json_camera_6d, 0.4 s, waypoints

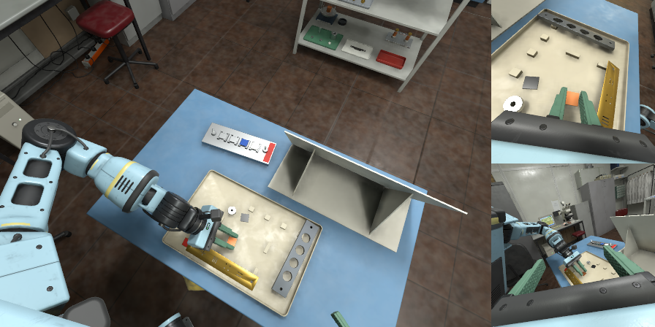R 103 285 409, -52 -72 46, 85 -44 29, 110. L -41 224 746, 68 52 51, -31 84 -45, 24. Base. Camera 783, 1 -47 -88
{"right": {"position": [0.103, 0.285, 0.409], "rotation": [0.008, -0.540, -0.841, 0.852, -0.437, 0.289], "gripper": 0.110}, "left": {"position": [-0.041, 0.224, 0.746], "rotation": [0.664, -0.150, -0.733, -0.307, 0.839, -0.450], "gripper": 0.024}, "base": [0.000, 0.000, 0.000]}

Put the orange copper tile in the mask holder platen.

{"right": {"position": [0.103, 0.285, 0.409], "rotation": [0.008, -0.540, -0.842, 0.852, -0.437, 0.288], "gripper": 0.110}, "left": {"position": [-0.040, 0.205, 0.729], "rotation": [0.666, -0.143, -0.732, -0.315, 0.836, -0.450], "gripper": 0.001}, "base": [0.000, 0.000, 0.000]}
